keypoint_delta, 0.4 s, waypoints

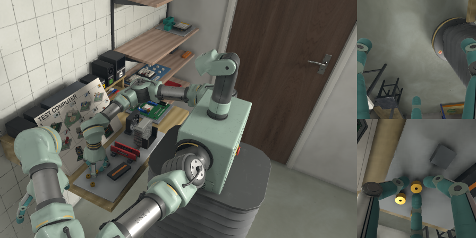R -247 985 869, 0 100 0, 90 0 -45, 28, tips 0 -22 147, 19 11 147, -19 11 147. L -255 704 472, 0 100 0, 9 0 100, 142, tips 0 82 147, 71 -41 147, -71 -41 147. Base. Camera 1011, 7 60 79, 99 -12 0

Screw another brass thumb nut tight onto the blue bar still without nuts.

R500500500523500488476500512t500510500i491495500m508495500 B500500500
